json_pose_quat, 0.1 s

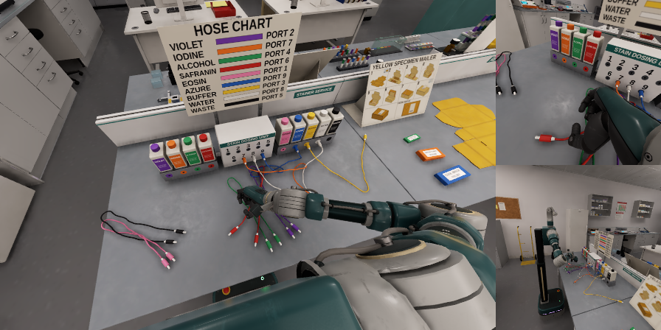R 346 -61 891, -9 46 -89, 98 21 0, 13, tips 17 27 107, 18 67 107, 6 43 74, -10 40 66, -22 39 60. Base. Head -15 56. Camera 120 -23 1512, 54 -14 -83, -26 -97 0
{"arm": {"position": [0.346, -0.061, 0.891], "rotation": [0.185, -0.611, -0.754, -0.152], "gripper": 0.013, "thumb": [0.017, 0.027, 0.107], "index": [0.018, 0.067, 0.107], "middle": [0.006, 0.043, 0.074], "ring": [-0.010, 0.040, 0.066], "little": [-0.022, 0.039, 0.060]}, "base": [0.000, 0.000, 0.000], "head": [-0.262, 0.978]}

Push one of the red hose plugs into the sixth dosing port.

{"arm": {"position": [0.322, -0.055, 0.876], "rotation": [0.201, -0.531, -0.814, -0.123], "index": [0.017, 0.067, 0.108], "ring": [-0.010, 0.041, 0.067], "little": [-0.021, 0.039, 0.059]}}
